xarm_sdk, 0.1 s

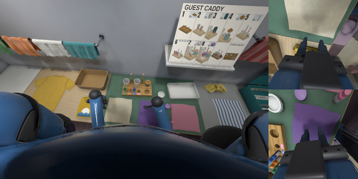R 319 -179 140, 6 -24 -97, -95 -32 2, 32. L 328 284 126, 0 -1 -100, -100 0 0, 41. Base. Camera 94 4 901, 47 3 -88, 7 -100 0
right.set_servo_cartesian([318.6, -179.4, 139.9, 179.0, -14.1, -71.1])
right.set_gripper_position(287)
left.set_servo_cartesian([327.5, 284.3, 126.0, 179.8, -0.3, -90.0])
left.set_gripper_position(368)
base.move(0.0, 0.0, 0.0)

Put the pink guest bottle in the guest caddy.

right.set_servo_cartesian([299.9, -206.5, 138.6, 179.3, -15.1, -78.7])
right.set_gripper_position(323)
left.set_servo_cartesian([327.7, 284.3, 126.0, 179.8, -0.3, -90.0])
base.move(-0.1, -0.1, 0.0)
